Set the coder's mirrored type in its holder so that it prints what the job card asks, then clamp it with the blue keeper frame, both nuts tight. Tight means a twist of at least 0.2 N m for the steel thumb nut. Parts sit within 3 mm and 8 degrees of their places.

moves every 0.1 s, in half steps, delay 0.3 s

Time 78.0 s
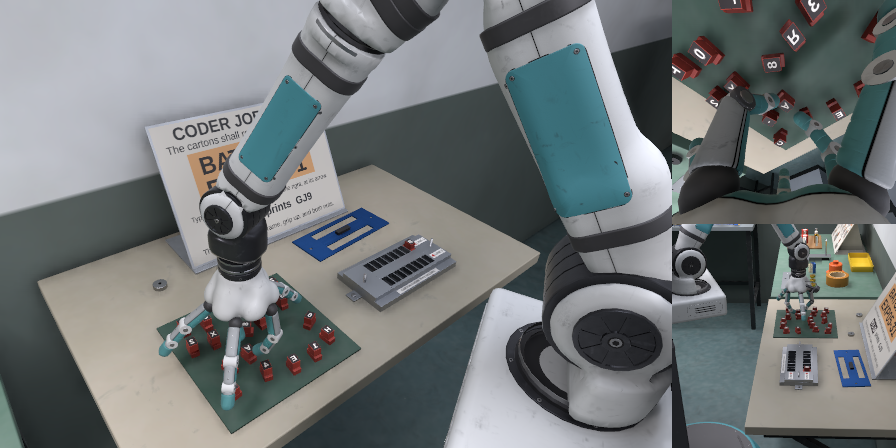C533 R473639379500600500555500416091t500478647i612464629m512517647r431595629l388464629e528495355

R502504501
hold
hold
hold
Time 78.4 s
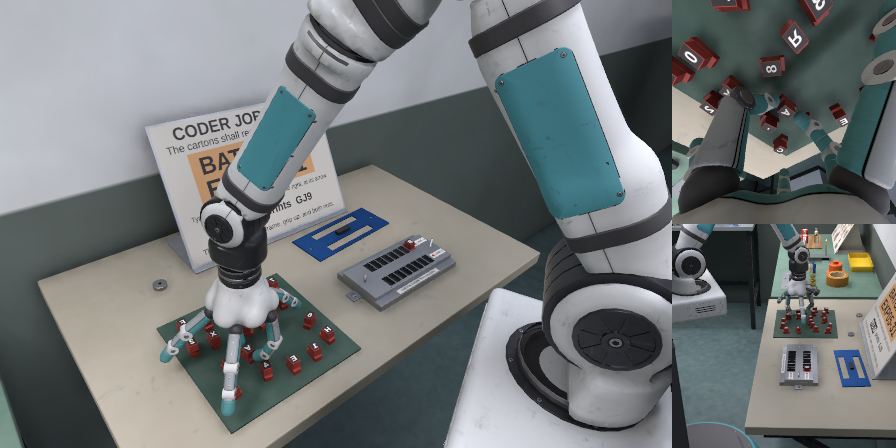C533 R472642379500600500555500416091t500478647i612464629m512517647r431595629l388464629e526496355

Rt500502500m499499500
hold
Rt500502500
Rt500502500m499499500
Rt500503500m499499500
Rm499499500
Rt500503500m499499500
Rm499499500
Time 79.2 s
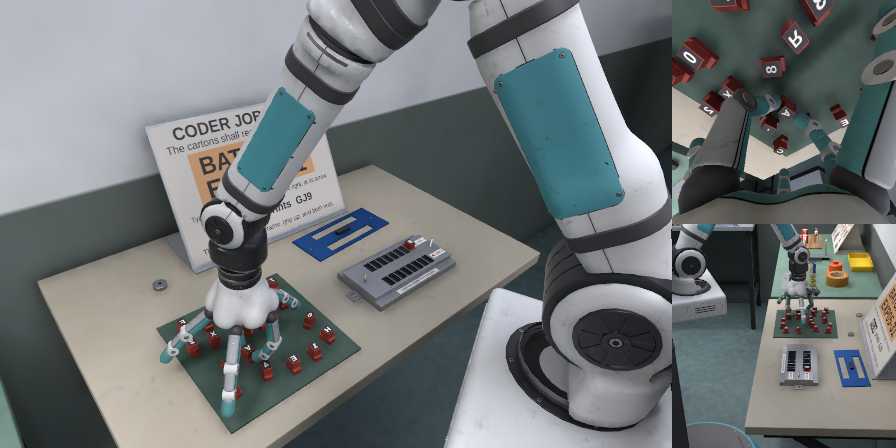C533 R472642379500600500555500416087t500481647i612464629m511515647r431595629l388464629e526496355

Rm499499500
Rm499498500
hold
hold
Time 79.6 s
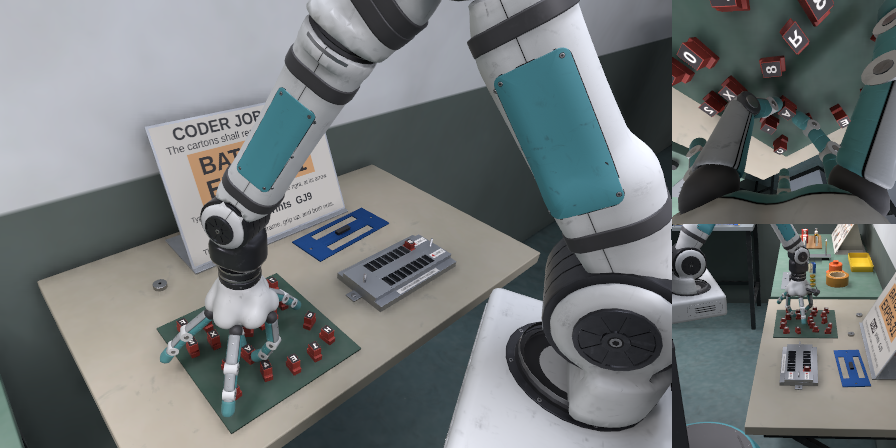C533 R472642379500600500555500416085t500483647i612464629m510515647r431595629l388464629e526496355

hold
Rm500498500
Rt500501499
R502494501
R502474501
R505450503500504500500
R521442517500520500500
R537450534500542500500
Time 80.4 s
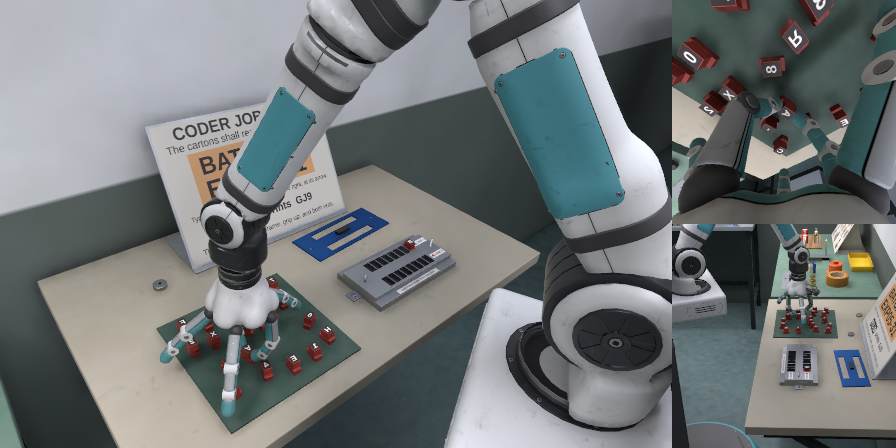C533 R472641379500600500555500416085t500484646i612464629m511514648r431595629l388464629e527495355

R552468552503562499500
R563486562505578498500
R568496569504586500500
R571500568506588501500
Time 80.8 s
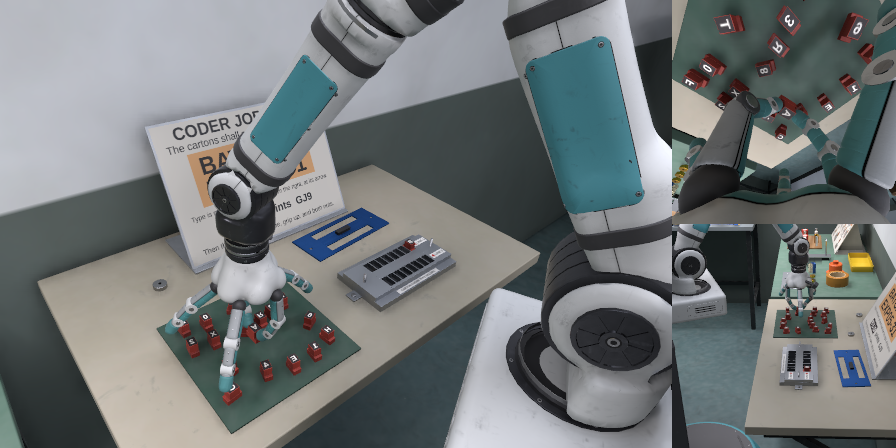C533 R478630384500600500536500407085t500484646i612464629m511514648r431595629l388464629e537490354

R573500569506588501500
R573500569506586501500
R570500570508586502500
R570500570507588504500
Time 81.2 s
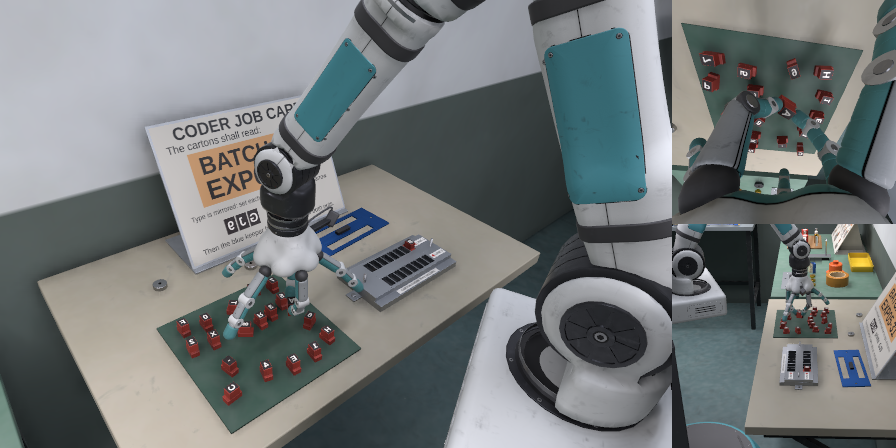C533 R492630399501600504473504404085t500484646i612464629m511514648r431595629l388464629e544488358

R573500569507588504500
R573500569507588504500
R570500570509588504500
R570500570508586506500
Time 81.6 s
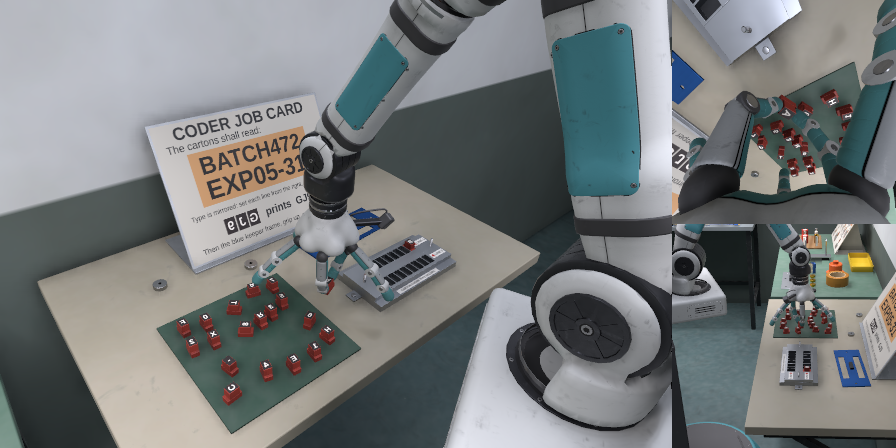C533 R507630414502600507419505441085t500484646i612464629m511514648r431595629l388464629e549488362

R571498569508586506500
R571498569510588507500
R570500570510588507500
R568500569509586509500
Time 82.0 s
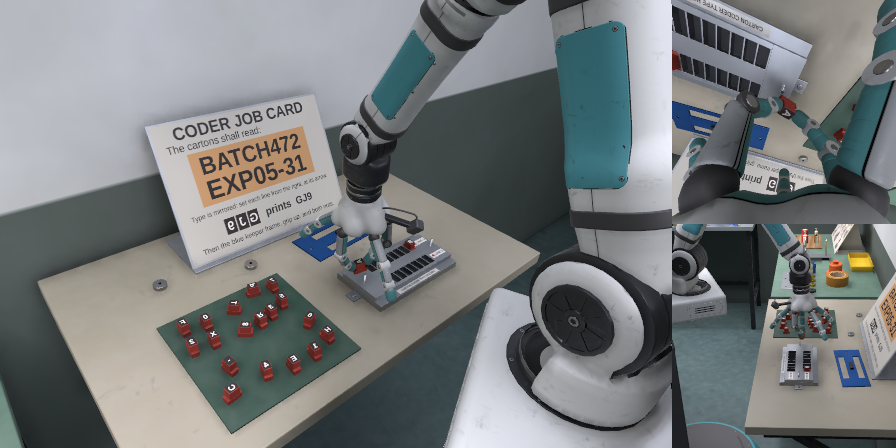C533 R522630429503599510400503503085t500484646i612464629m511514648r431595629l388464629e553489368

R566502566509582509500
R562502560509574509500
R547510545508558506500
R531516528504538504500
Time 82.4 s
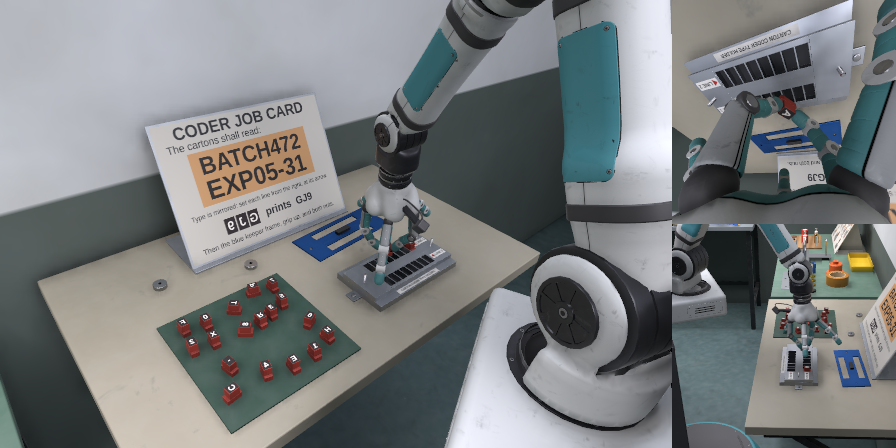C533 R537630444504599513423495564085t500484646i612464629m511514648r431595629l388464629e558491374

R515512514502518501500
R505502503502506501500
hold
hold
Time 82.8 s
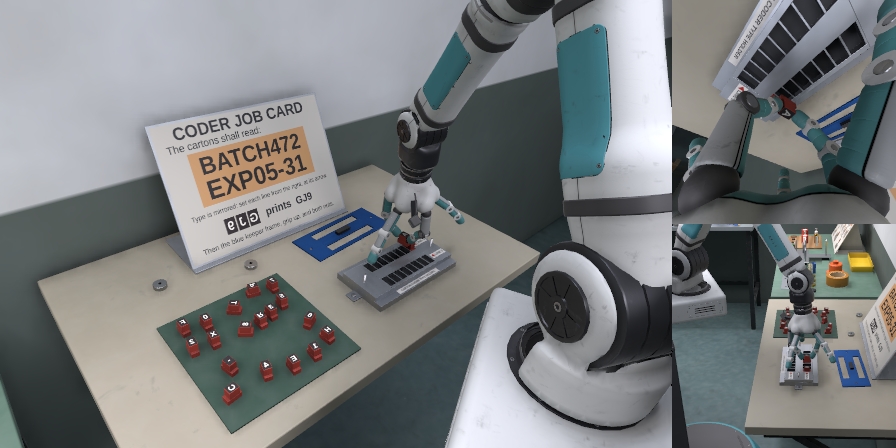C533 R546633453505599515452489587085t500484646i612464629m511514648r431595629l388464629e559494380

hold
hold
hold
hold
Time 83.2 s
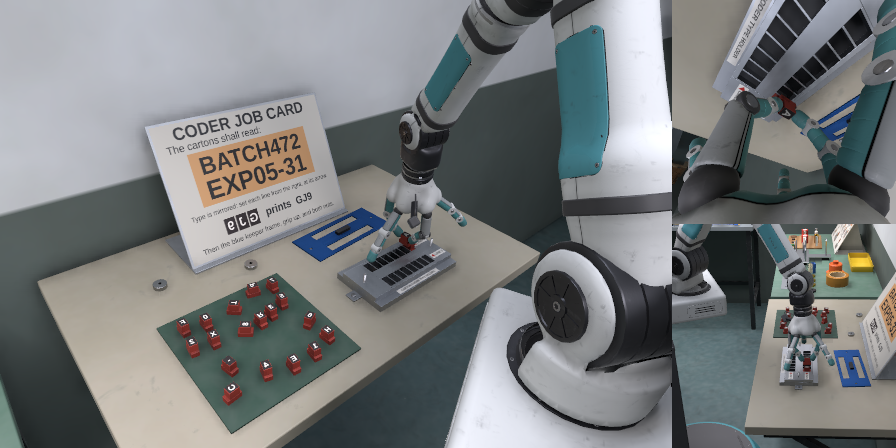C533 R546633453505599516453488588085t500484646i612464629m511514648r431595629l388464629e560493379

R499498497
hold
hold
R501500498
hold
hold
R501498498
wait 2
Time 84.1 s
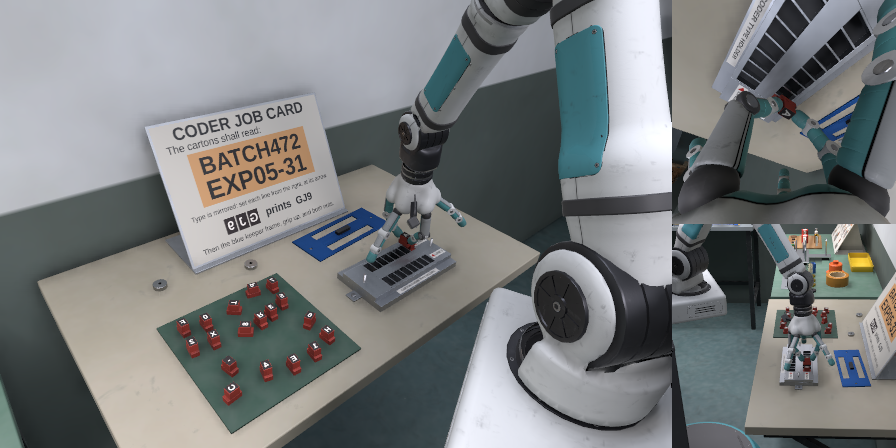C533 R546633453505599516453488588085t500484646i612464629m511514648r431595629l388464629e559494379

R502502496507504504500
R504508493512510508500
R503510495508508506500
R502510496
R500508500
R501506498
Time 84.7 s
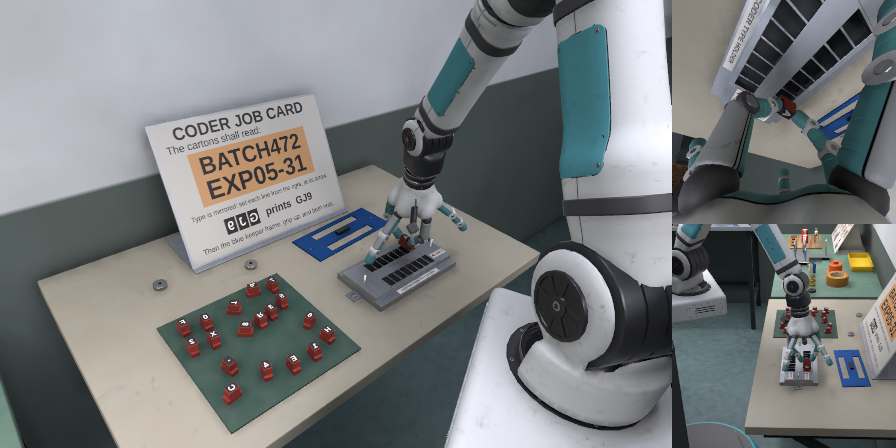C533 R546635452503598521458482589085t500484646i612464629m511514648r431595629l388464629e560493379

R499502497
R500500496
R500500496
R502500496497500501500
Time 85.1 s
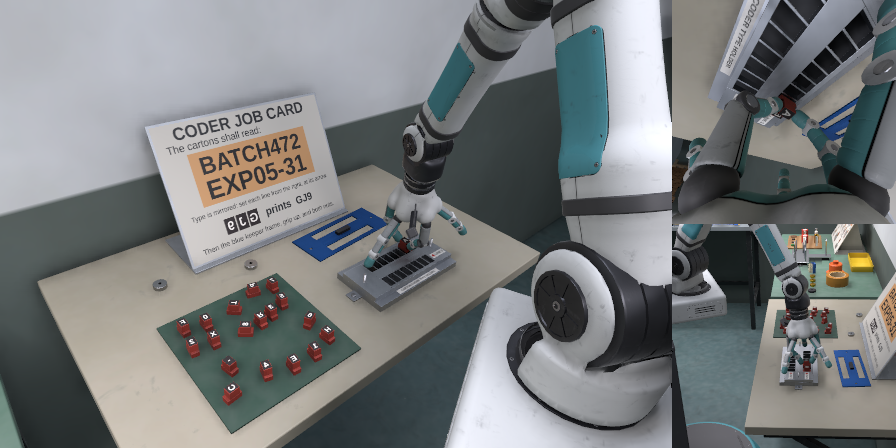C533 R546636452503598521458482589085t500484646i612464629m511514648r431595629l388464629e560494380

R503502499492500503500
R503504504487500505500
R504504506484500505500
R504504506483500507500
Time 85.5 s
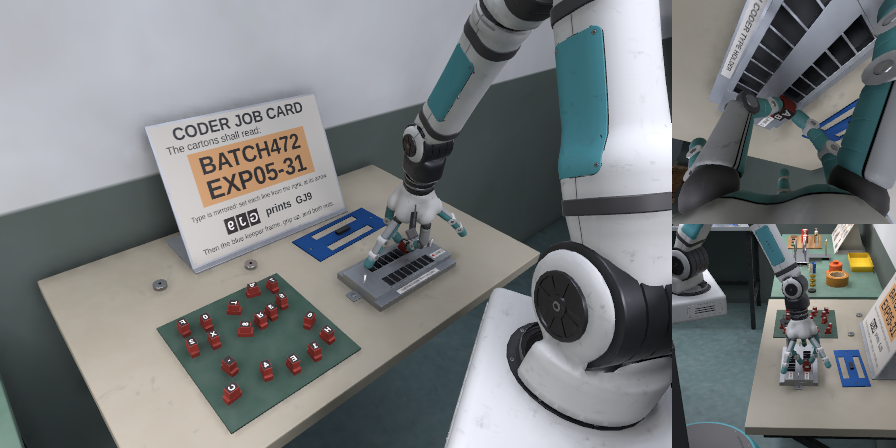C533 R546637452502598518458484589085t500484646i612464629m511514648r431595629l388464629e560494380

R502506505487500505500
R501508503492500503500
R500508500
R501506498t500500501m499499500
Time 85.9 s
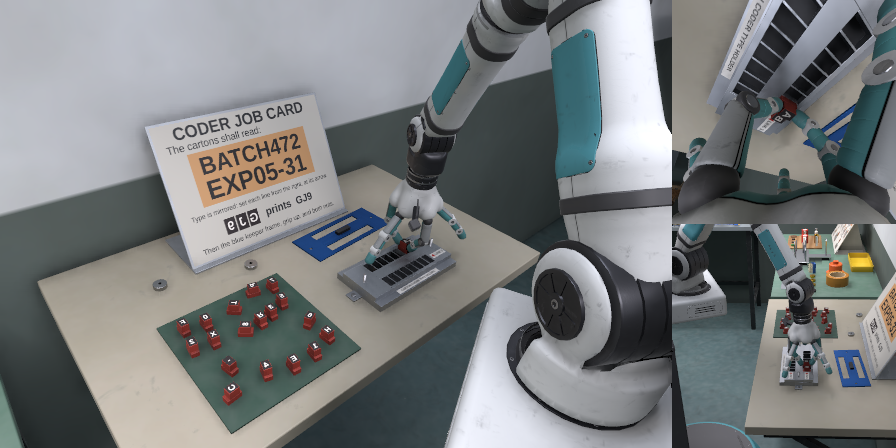C533 R547638453498600507459493591084t500484646i612464629m511514648r431595629l388464629e561497385

R500506496t500501500
Rm500498500
hold
Rm501497500
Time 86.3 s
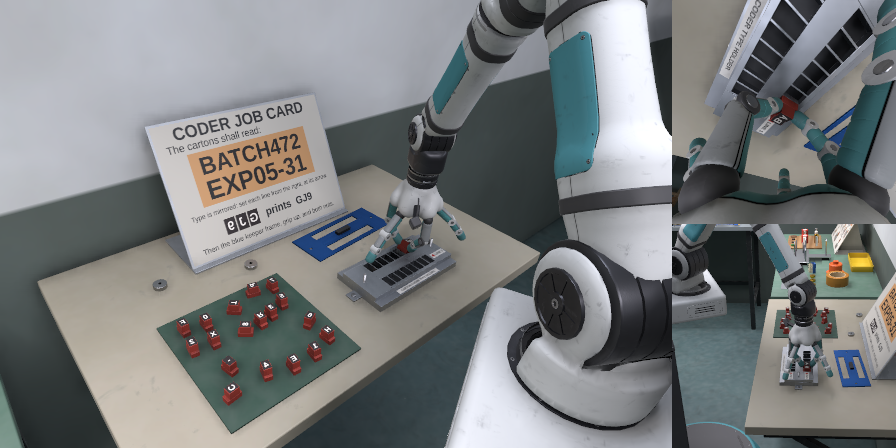C533 R547638453497600506459494591084t500484646i612464629m509514648r431595629l388464629e561498386

R499502497
R499494497
R498484495503500499500
R498478495511500496500
R499478493519500494500
R499482493521500493500
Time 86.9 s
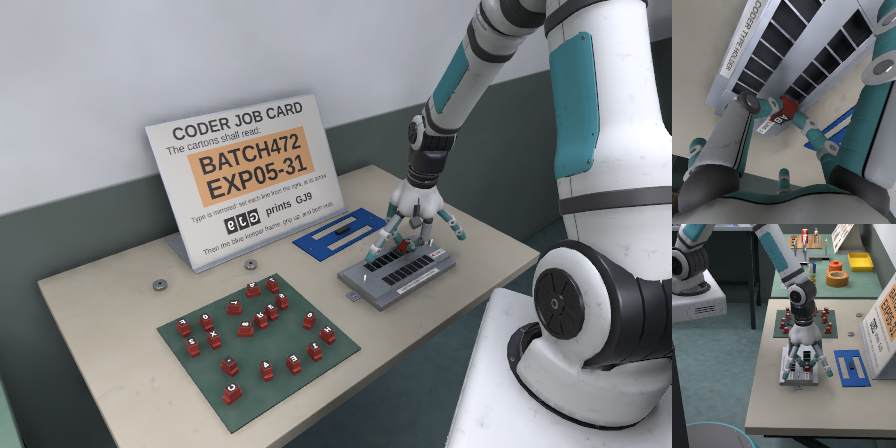C533 R547638453497600506459494591084t500484647i612464629m510514648r431595629l388464629e561497385

R498486495519500494500
R499492497511500496500
R499496497
hold
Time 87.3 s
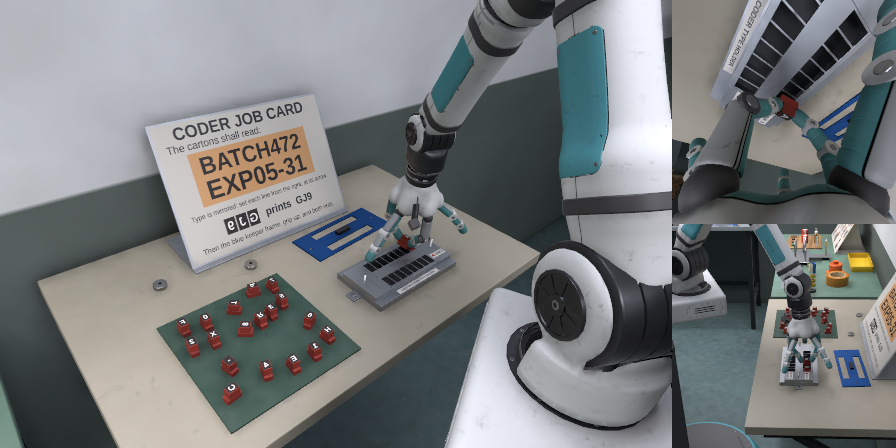C533 R546634453501598518458484589085t500484647i612464629m511514649r431595629l388464629e560493378

hold
hold
hold
hold
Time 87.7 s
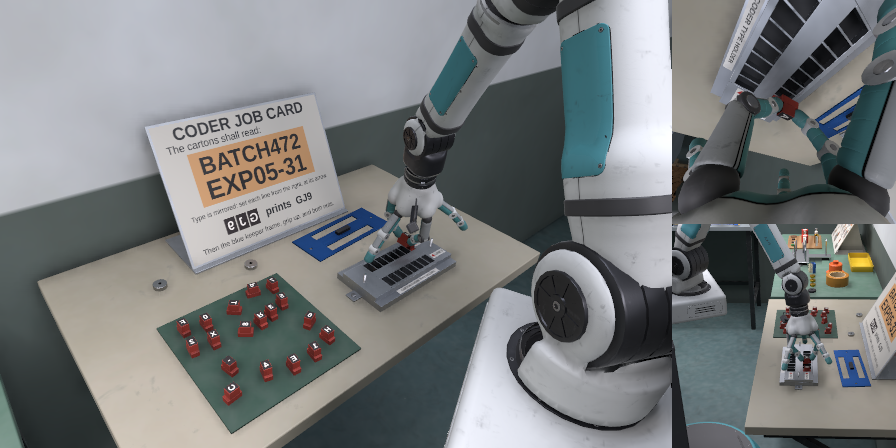C533 R546633452502598521458482589085t500484647i612464629m511514649r431595629l388464629e560492377

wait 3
R501494498
R501474498
R498456495
R477460475
R451476451498500499500
R429492431496500498500
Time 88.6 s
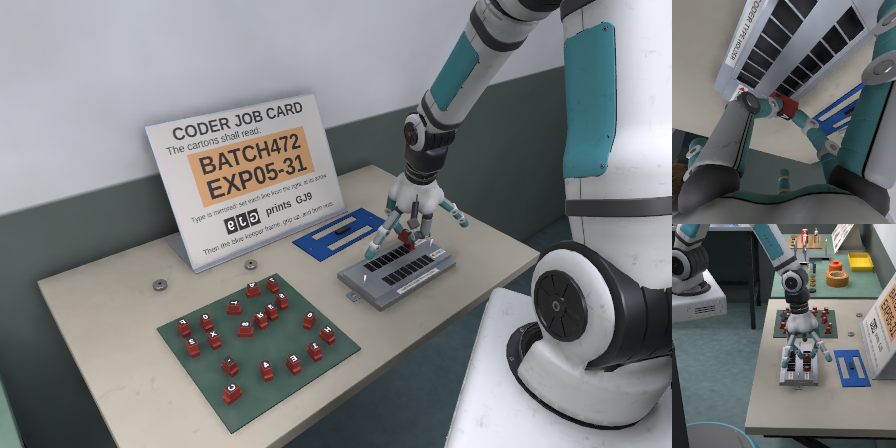C533 R546628452502598521458482589085t500484647i612464629m511514649r431595629l388464629e561490374

R418500422496500498500
R412504416496500498500
R410506415494500499500
R413506415
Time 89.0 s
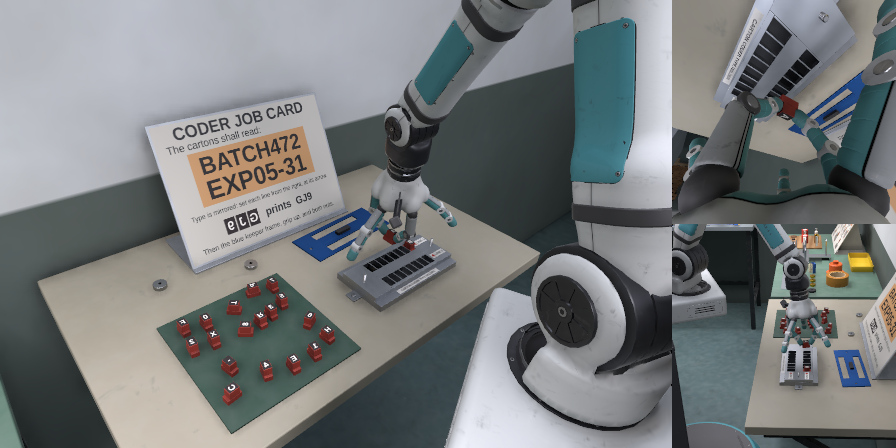C533 R532626439504598520458483589085t500484647i612464629m511514649r431595629l388464629e557487366

R413506415496500500500
R413506415496500500500
R410506416494498499500
R410506416494498499500
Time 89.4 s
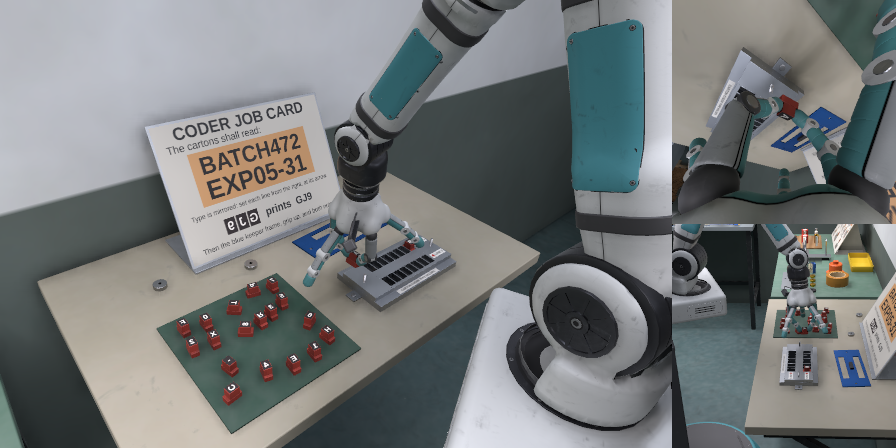C533 R513627421505598517458486590085t500484647i612464629m511514649r431595629l388464629e551487360

R410506416494500499500
R413506415
R412506416496500500500
R416510421494500499500
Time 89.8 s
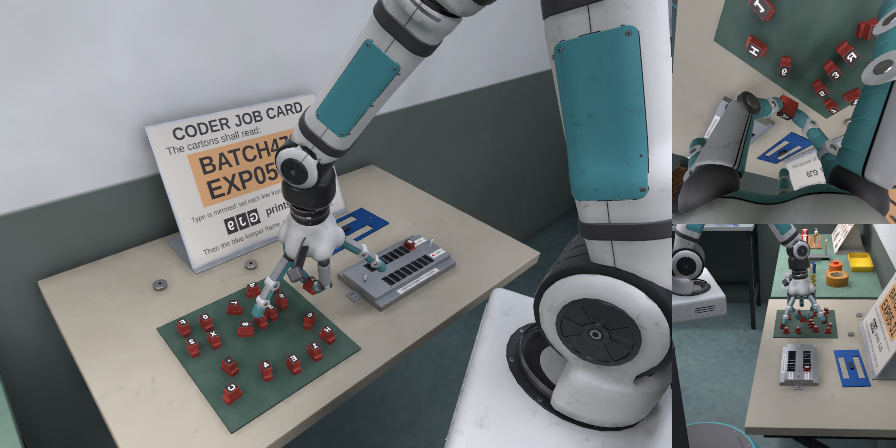C533 R491628400507599514457490590085t500484647i612464629m511514649r431595629l388464629e542488356

R425512430
R447518449
R470522470496498503500
R488514488
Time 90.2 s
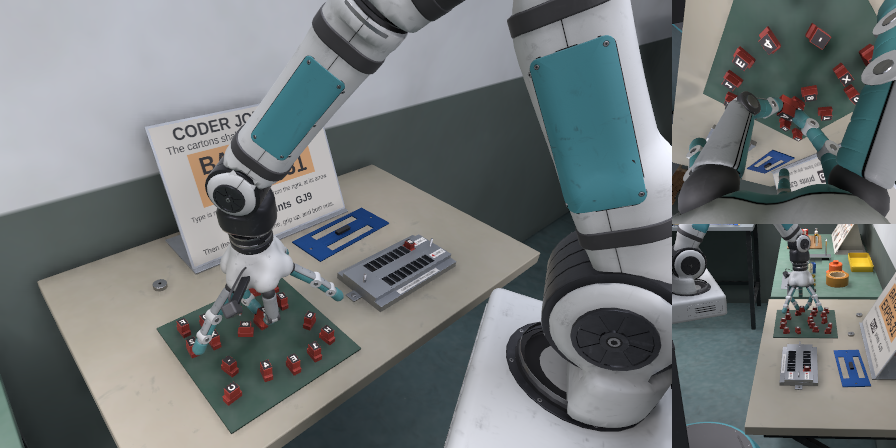C533 R475630385508599512457493590085t500484647i612464629m511514649r431595629l388464629e532492352

R497504496497500501500
hold
hold
hold
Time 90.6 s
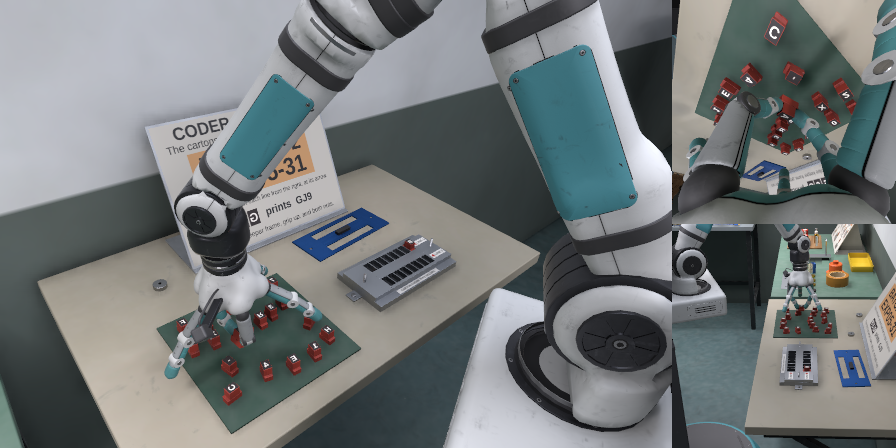C533 R471634381508599511457494590085t500484647i612464629m511514649r431595629l388464629e528494351

hold
R504498502
R504498504
hold
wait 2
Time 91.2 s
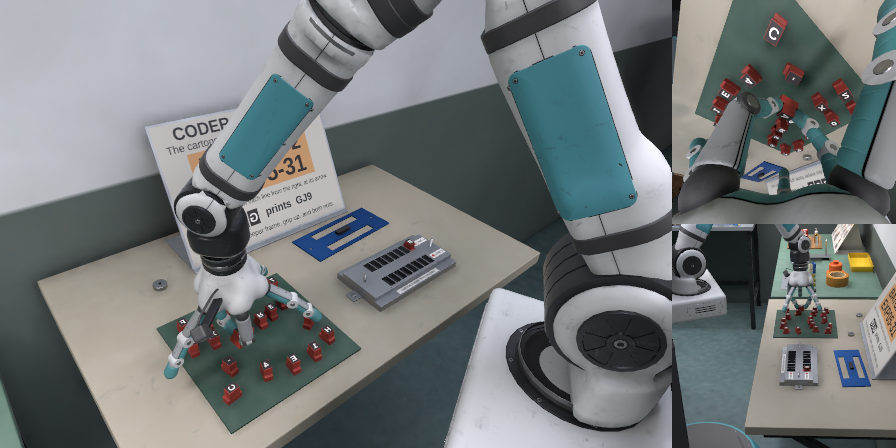C533 R471634382508599510457494590085t500484647i612464629m511514649r431595629l388464629e528494352

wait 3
R502512501
R500526500500502500500
R500532500
R500530500
R503516499
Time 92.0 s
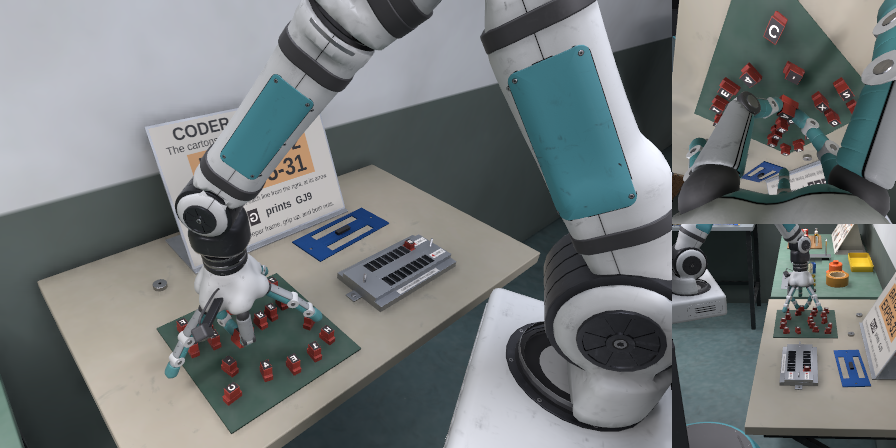C533 R471636382508599510457494590085t500484647i612464629m511514649r431595629l388464629e526495352

hold
R504498502
hold
Rt500498500m500502500
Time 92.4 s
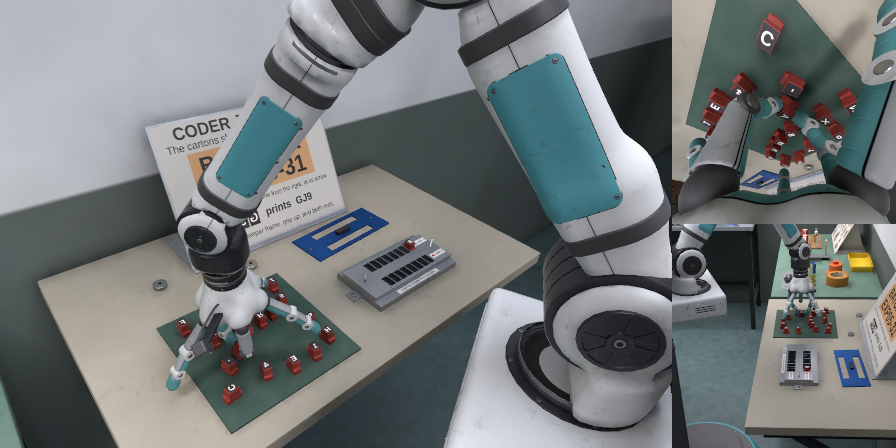C533 R471641381508599510458494590085t500484647i612464629m511514649r431595629l388464629e523497353

hold
Rt500498500m499503500
Rt500498500m500502500
Rm501501500
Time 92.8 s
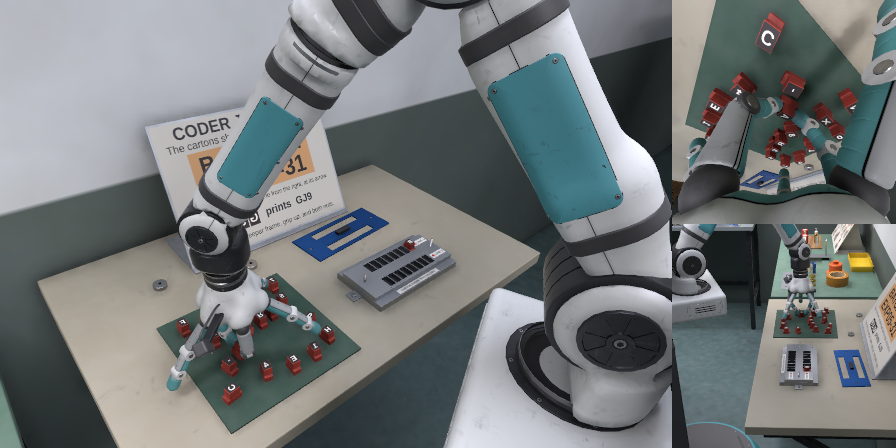C533 R471641382508599510458494590086t500483647i612464629m511514649r431595629l388464629e523497354

Rt500498500m502501500
Rt500498500
Rt500497500
Rt500498500m501501500
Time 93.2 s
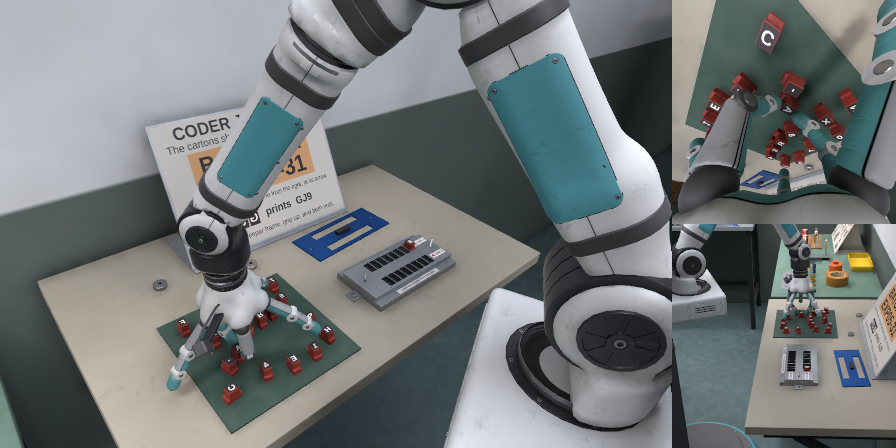C533 R471641381508599510458494590089t500480647i612464629m511517648r431595629l388464629e523497353

Rm501501500
Rm501501500
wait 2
R503476504494498504500
R504460504489498508500
R505474507488496512500m500500499
R505500509486496511500
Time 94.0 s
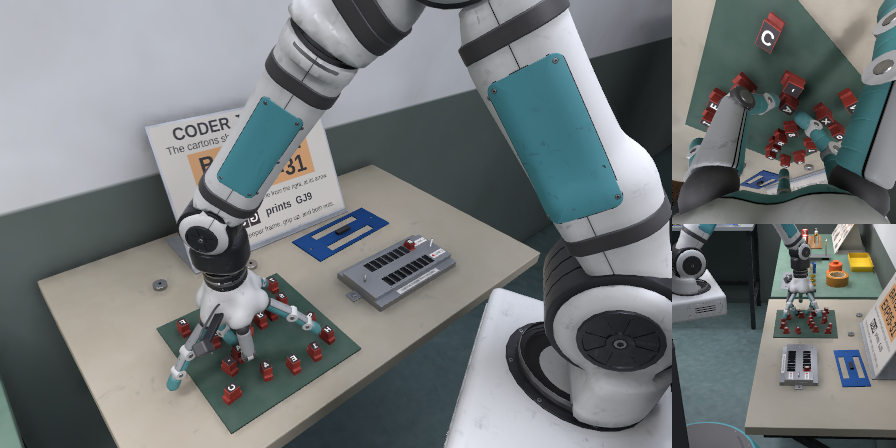C533 R471641381508599510457494590092t500478647i612464629m513518649r431595629l388464629e525496354

Rm500499499
Rm499499499
hold
hold
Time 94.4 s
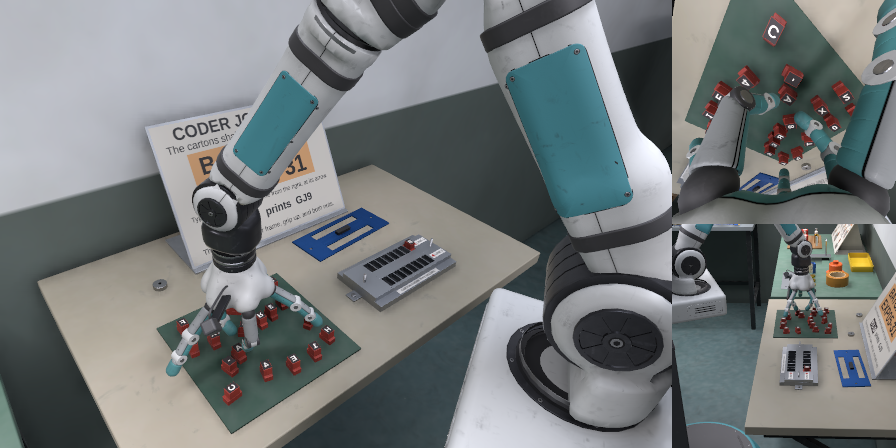C533 R471637383500600501456500590092t500478647i612464629m513518648r431595629l388464629e528494355

hold
R502500501m500499500
R503500499
hold
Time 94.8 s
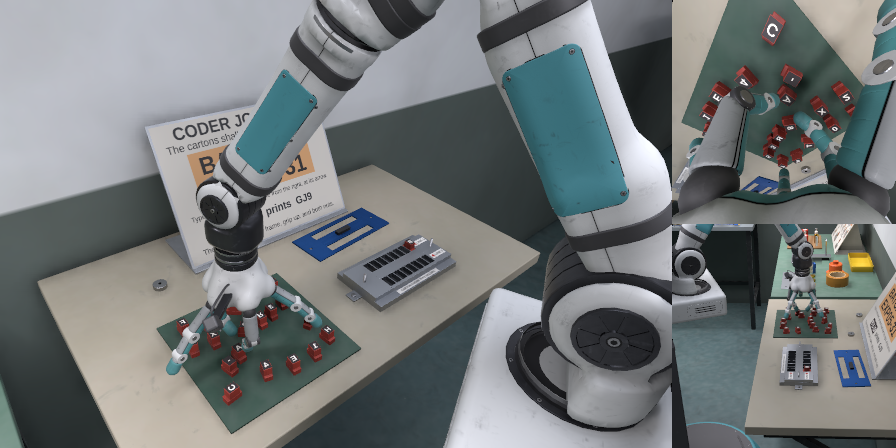C533 R471637383500600501456500590091t500478647i612464629m512517647r431595629l388464629e528494355

hold
hold
hold
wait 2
R500502496499506502500
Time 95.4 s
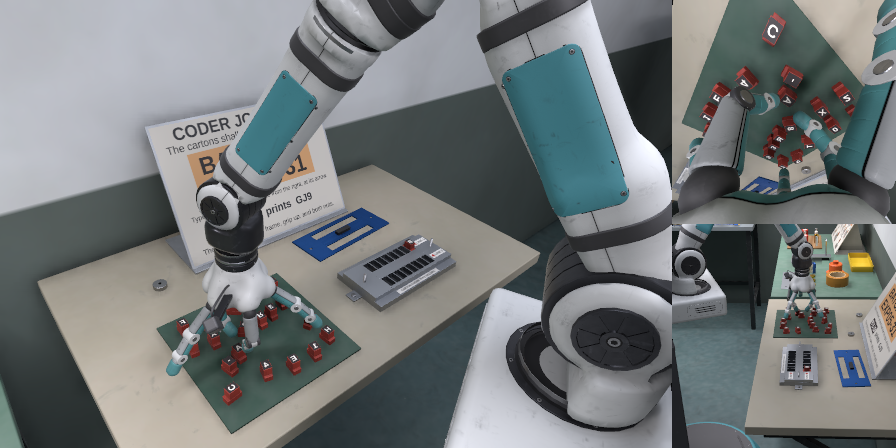C533 R471637382500600501456500590091t500478647i612464629m512516647r431595629l388464629e528494355

R499506493499512502500
R501512494
R501516498
R503516499
R502512501
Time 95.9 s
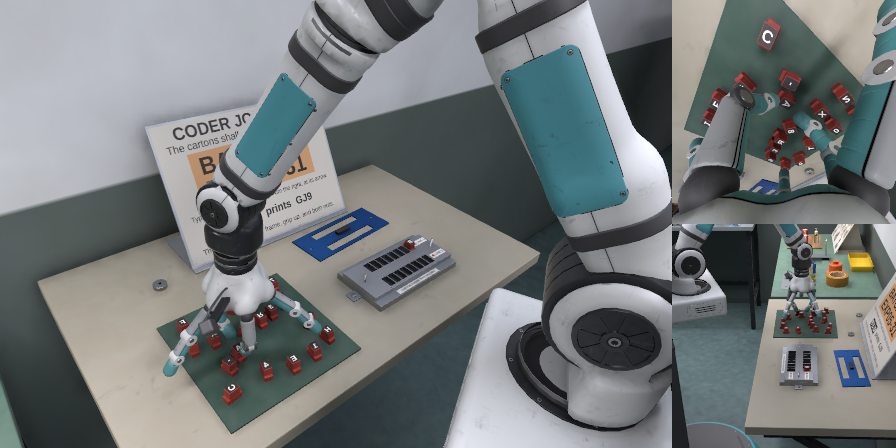C533 R471639381500600500460500592091t500478647i612464629m512516647r431595629l388464629e527495355

R502508501
R502504501
hold
R503500499
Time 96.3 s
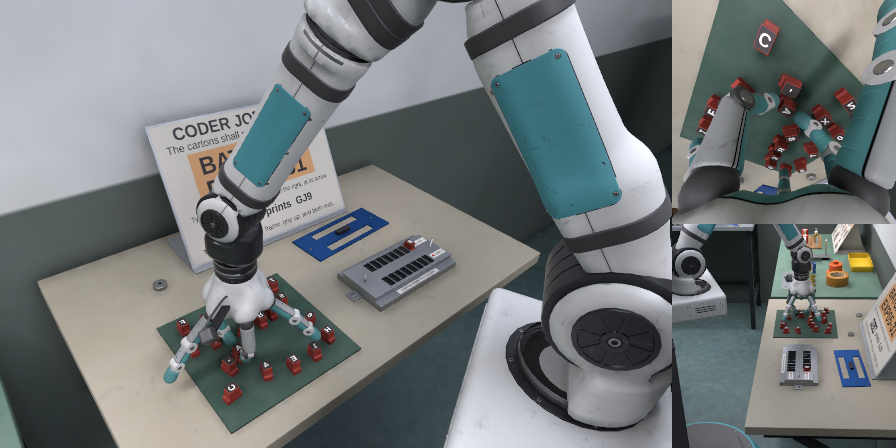C533 R470642381500600500460500592091t500478647i612464629m512516647r431595629l388464629e525497356

hold
hold
Rt500503500m499499500
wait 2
Rt500503500m499499500
Rm499499500
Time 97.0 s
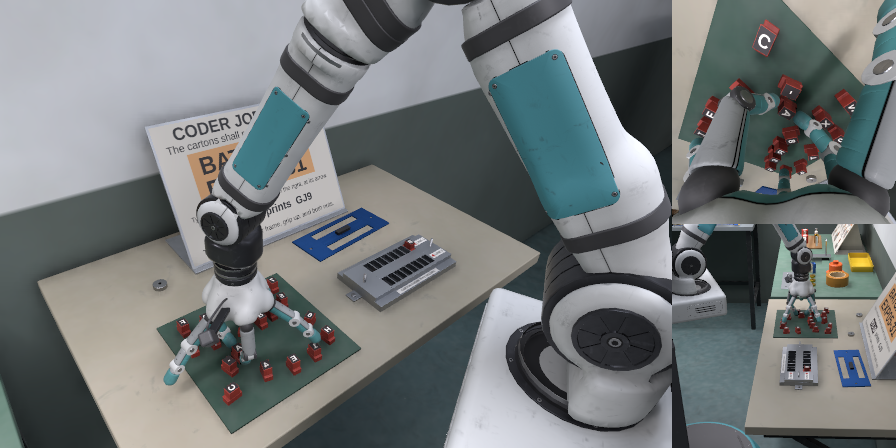C533 R471642381500600500460500592089t500479647i612464629m512516647r431595629l388464629e525497356

Rt500503500m499499500
Rm499499500
Rm499499500
hold
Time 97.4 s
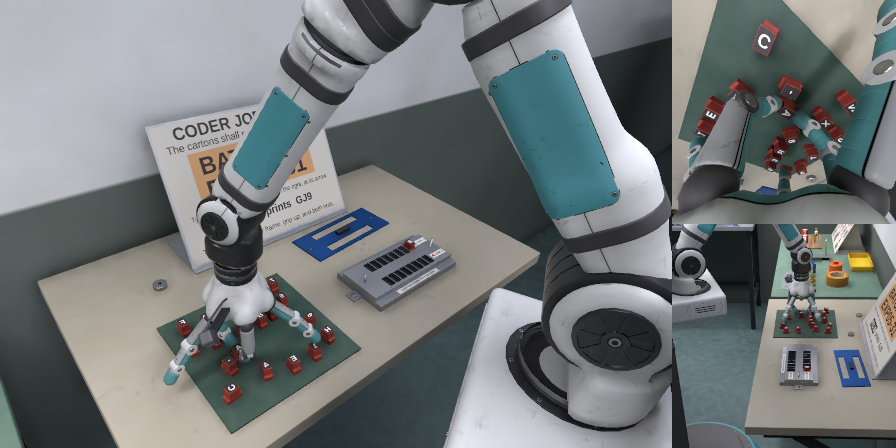C533 R470642381500600500460500592085t500483647i612464629m511515647r431595629l388464629e525497356

Rm499498500
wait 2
Rt500501500
Rm500498500
hold
R504494502
R504474502t500501499
R505452503
R521444517
